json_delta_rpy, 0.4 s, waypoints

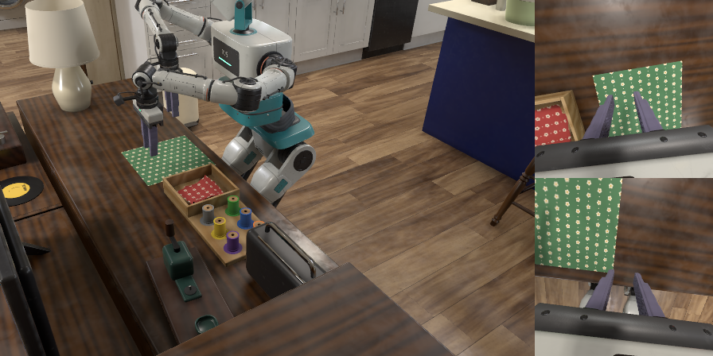R 367 -8 849, 0 0 -100, 2 -100 0, 40. L 534 211 847, 0 -11 -99, 4 -99 11, 40. Base. Camera 955 1580 1659, -45 -70 -55, -85 52 3

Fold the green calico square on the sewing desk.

{"right": {"position": {"x": -8.8, "y": 131.1, "z": -16.0}, "rotation": {"roll": 0.5, "pitch": 0.1, "yaw": 0.5}}, "left": {"position": {"x": 17.9, "y": -58.1, "z": -33.5}, "rotation": {"roll": 6.7, "pitch": -0.1, "yaw": 0.0}}}
